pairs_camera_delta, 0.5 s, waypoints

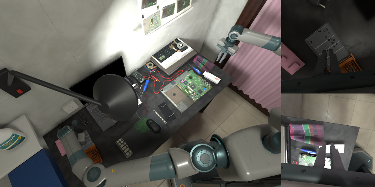R 590 -249 1213, 5 47 88, 64 66 -39, 13. L -389 341 1108, 6 47 88, 99 -12 0, 10. Base. Camera 1131, -5 -47 -88

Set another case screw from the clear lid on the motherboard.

R: position x=+0 y=+0 z=+0 rotation rx=+0.0 ry=-0.1 rz=+0.1 | L: position x=-1 y=-6 z=-8 rotation rx=+0.1 ry=-0.4 rz=+0.3 grip=+9 | base forward=+0 left=+0 turn_left=+0.0
